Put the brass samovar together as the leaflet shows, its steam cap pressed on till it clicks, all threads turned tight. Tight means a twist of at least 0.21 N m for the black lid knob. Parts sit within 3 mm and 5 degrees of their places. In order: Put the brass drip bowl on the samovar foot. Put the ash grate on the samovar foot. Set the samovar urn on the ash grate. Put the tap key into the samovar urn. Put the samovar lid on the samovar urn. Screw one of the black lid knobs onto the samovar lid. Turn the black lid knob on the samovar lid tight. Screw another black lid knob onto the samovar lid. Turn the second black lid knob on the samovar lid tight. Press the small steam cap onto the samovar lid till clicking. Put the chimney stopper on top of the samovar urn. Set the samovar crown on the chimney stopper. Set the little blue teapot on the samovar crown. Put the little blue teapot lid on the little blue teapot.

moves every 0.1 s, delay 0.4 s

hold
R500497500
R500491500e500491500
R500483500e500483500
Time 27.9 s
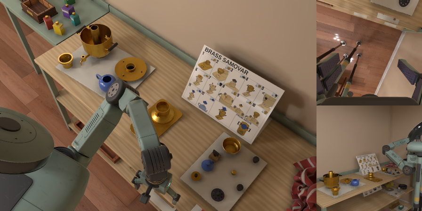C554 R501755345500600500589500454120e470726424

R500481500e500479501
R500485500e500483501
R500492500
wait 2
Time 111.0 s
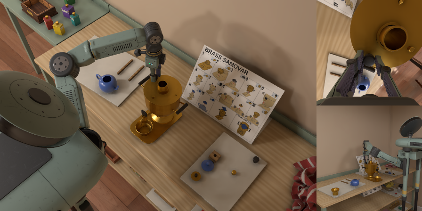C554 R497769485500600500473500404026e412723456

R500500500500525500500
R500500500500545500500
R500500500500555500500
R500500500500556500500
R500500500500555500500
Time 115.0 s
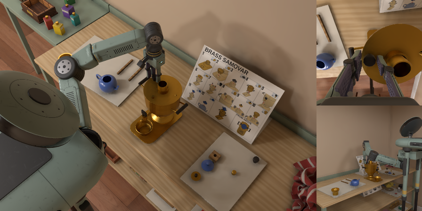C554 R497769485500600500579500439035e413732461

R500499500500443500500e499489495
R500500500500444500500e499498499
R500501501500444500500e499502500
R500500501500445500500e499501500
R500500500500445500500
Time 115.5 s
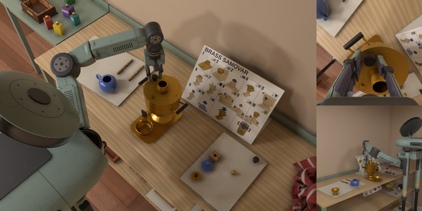C554 R497769485500600500597500525035e413725457

R500500500500445500500e499500500
R500500500500444499500e499502500
R500500500500444499500e499504501
R499500500500444500500e500499500
R500500500500445500500e500503502
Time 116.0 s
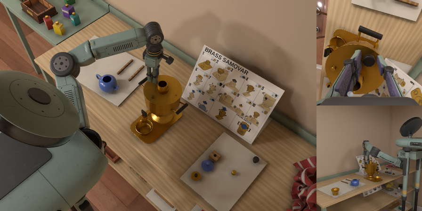C554 R497769486499600500529500596035e413723457

R500500500500444500500
R500500500500444500500e500500500
R500499500500445500500e500499499
R500500500499444500500e501504502
R500500500500445500500e500499500
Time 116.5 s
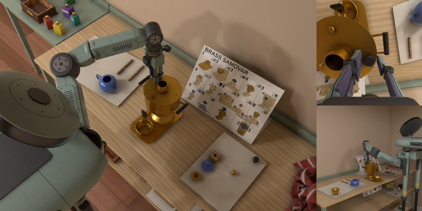C554 R497769486500600500432500574035e412724457

R500500499500444500500e500502501
R500500499500444500500e499499499
R500500500500445500500e500499499
R500500500500444500500e500498499
R500500500500444500500
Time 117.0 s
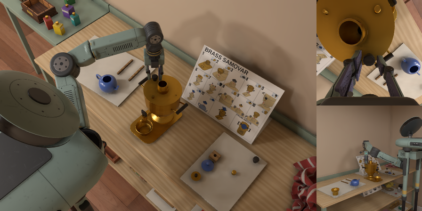C554 R497769486500600500402500480035e413724457

R500500500500458500500
R500500500500480500500
hold
R500500500500500499464
hold
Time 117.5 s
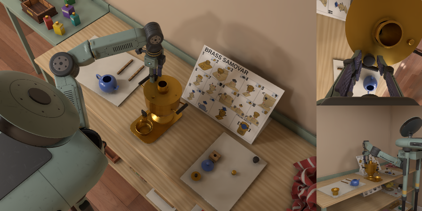C554 R497769485500600500468500405035e413721455

hold
hold
hold
hold
hold
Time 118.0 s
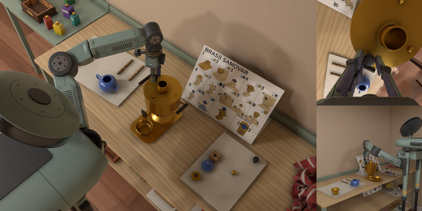C554 R497769485501600501472501404027e412720455

R500500500499514501500
R500500500500536501500
R500500500500551500500e501520510
R500500500499556500500
R500500500500555500500
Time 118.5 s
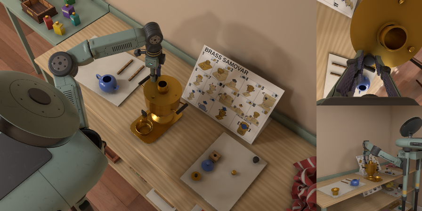C554 R497769485500600501465501406026e412721455

R500500500500555500500
R500500500500555500500
R500500500500556500500e502509504
R499500500500556501500e501502501
R499500500500555500500e500501501
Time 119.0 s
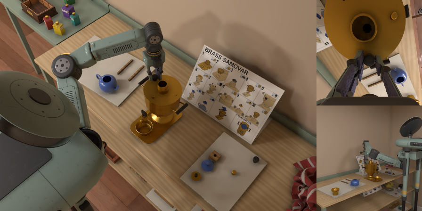C554 R497769486500600500403501478026e413731460

R499500500500557500500e499497499
R499500500501555501500
R499500500501556501500e500500500
R499500500501556500500e500498499
R499500500501556500500e500500500
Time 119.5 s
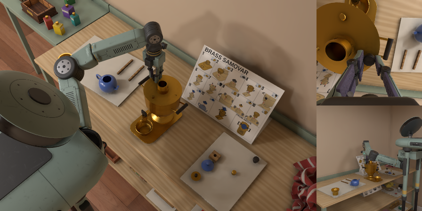C554 R497769486501600500423501564026e413733461

R499500501501555500500e500497499
R499500501501556501500
R499500501501555500500e501499500
R500500501501555500500e499498499
R500500501501555500500e500500500
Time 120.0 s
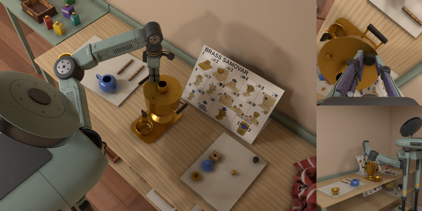C554 R497769485501600500516500599026e413733461

R500500500501555500500e499496498
R500500501501555500500
R500500501501556499500e499501500
R500500501500555500500e498498499
R500500501500555500500
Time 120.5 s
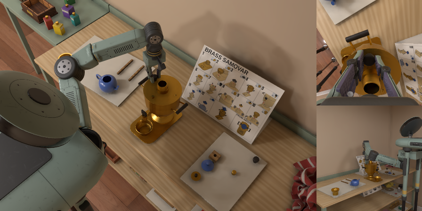C554 R497769485500600500596500528026e414733461

R500500501500555500500e501508503
R500500501500541499500e499502500
R500500500500520499500
hold
R500500500500500500500
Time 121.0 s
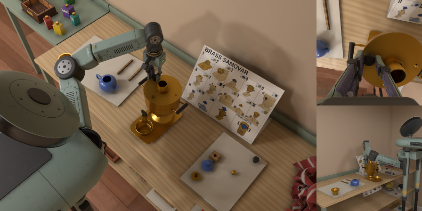C554 R497769485500600500574500432026e414734462

R500500501500500500510
R500500501500500500509
hold
hold
hold
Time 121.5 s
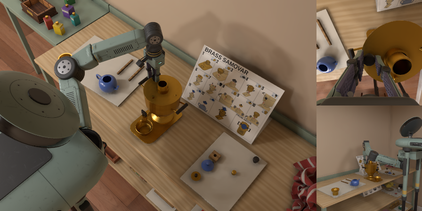C554 R497769485500600500560500420027e414734461

R500500500500485500500
R500500500500463500500
R500500500500449500500
R500500500500446499500
R501500500500444499500
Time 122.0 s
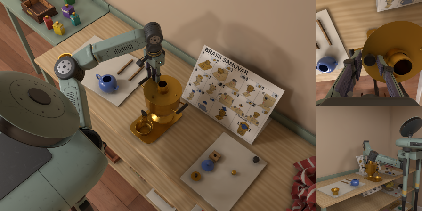C554 R497769486500600500566500425035e414734461

R500500500499444500500e497481491
R500499500499444500500e499487494
R500499500500445500500e499497498
R500500500500445500500
R500500500500445500500e499500500
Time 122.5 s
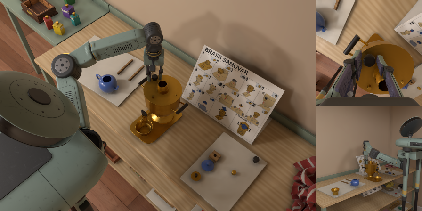C554 R497769486500600500599500515035e413725458

R500500500500444500500e499501501
R500501500500445500500e500504502
R499500500500444500500e499501500
R500500500500444500500e499503501
R500500500500444500500
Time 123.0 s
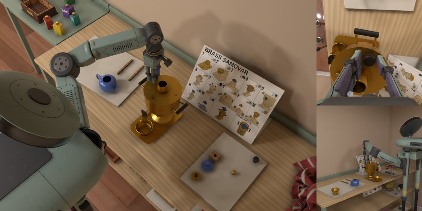C554 R497769485500600500539500592035e413724457

R500500500500444500500e500500500
R500499500500444500500e499499499
R500500500500445500500e501504502
R500500500500444500500
R500500500500443500500e500503501
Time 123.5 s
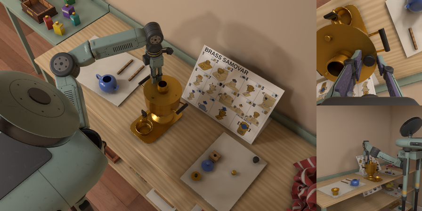C554 R497769486500600500450500586035e412724457

R499500500500444500500e499501500
R500501500500444500500e499501500
R500500500500444500500e500499500
R501500500500444500500e500501501
R500500500500444500500e500500500
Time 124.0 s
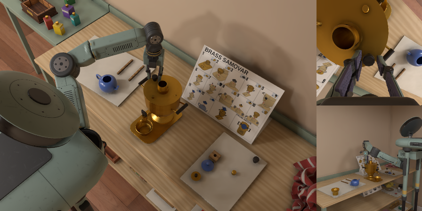C554 R497769485500600500400500502035e412724457

R500500500500444500500
R500500500500459500500
R500499500500480500500
R500500500
R500500500500500499465
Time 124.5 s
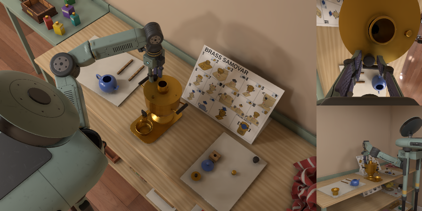C554 R497769485500600500455500411035e412723456

hold
R500500500500500500500
hold
hold
hold
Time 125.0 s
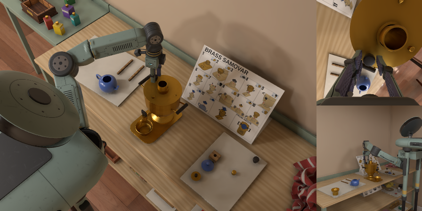C554 R497769485500600500471501404027e412721455

hold
R500500500500514500500
R500500500500535500500
R500500500500548500500
R500500500500552500500e502520510
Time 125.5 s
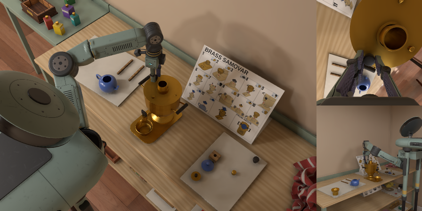C554 R497769485500600500472500404026e412721455

R500500500500552500500
R500500500500553500500
R500500500500554500500
R500500500500554500500e502507503
R499500500500553500500e500500500
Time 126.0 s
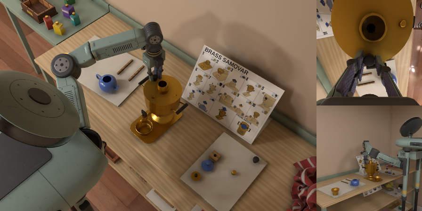C554 R497769486500600500416500446026e412727458

R499500500500553500500
R499500500500552501500e500499500
R499500500500552501500e500498499
R499500500501554500500
R499500500501553500500e500498499
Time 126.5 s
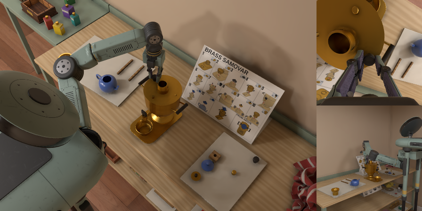C554 R497769486501600500413501550026e413733461

R499500500501553501500
R499500500501552501500e500497499
R499500501501553500500e500497499
R499500501501553500500
R499500501501554500500e499498499
